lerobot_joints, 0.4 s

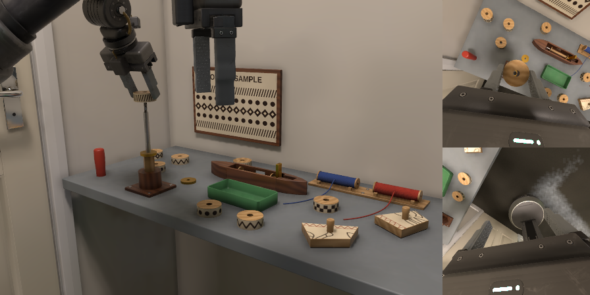R joints 153 -14 -131 87 -26 62 -154, 452 61 300, 0 0 -100, 0 -100 0, 110. L joints 124 -10 85 128 69 3 12, 402 553 239, 33 37 -87, 75 -66 0, 51. Torso joints 597. Base. Camera 330 -474 366, 23 94 -25, 97 -24 -2
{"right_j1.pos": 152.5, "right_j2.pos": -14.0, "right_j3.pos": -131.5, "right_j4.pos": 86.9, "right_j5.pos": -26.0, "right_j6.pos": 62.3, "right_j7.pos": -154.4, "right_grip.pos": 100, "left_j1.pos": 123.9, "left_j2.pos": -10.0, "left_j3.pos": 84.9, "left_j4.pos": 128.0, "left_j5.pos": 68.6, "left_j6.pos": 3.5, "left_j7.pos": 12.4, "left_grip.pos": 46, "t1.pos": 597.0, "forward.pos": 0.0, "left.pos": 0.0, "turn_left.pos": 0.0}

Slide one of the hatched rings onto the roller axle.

{"right_j1.pos": 152.5, "right_j2.pos": -14.0, "right_j3.pos": -131.5, "right_j4.pos": 86.8, "right_j5.pos": -26.0, "right_j6.pos": 62.3, "right_j7.pos": -154.4, "right_grip.pos": 100, "left_j1.pos": 122.9, "left_j2.pos": -9.5, "left_j3.pos": 85.6, "left_j4.pos": 128.5, "left_j5.pos": 68.6, "left_j6.pos": 2.0, "left_j7.pos": 12.1, "left_grip.pos": 37, "t1.pos": 597.0, "forward.pos": -0.3, "left.pos": 0.0, "turn_left.pos": 0.0}
